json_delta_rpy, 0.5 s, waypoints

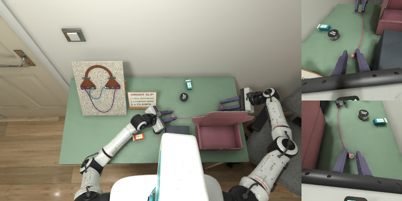R 529 -378 22, 9 68 -73, 99 -14 0, 30. L 482 -91 22, 32 -71 -63, -91 -41 0, 29. Base. Camera 106 46 1165, 38 -1 -92, -3 -100 0

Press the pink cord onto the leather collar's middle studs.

{"right": {"position": {"x": 0.0, "y": 0.0, "z": -0.1}, "rotation": {"roll": -0.1, "pitch": 0.0, "yaw": 0.0}, "grip": 0.03}, "left": {"position": {"x": 0.1, "y": 0.7, "z": 0.6}, "grip": 0.00}, "base": {"forward": -0.1, "left": 0.0, "turn_left": 0.0}}
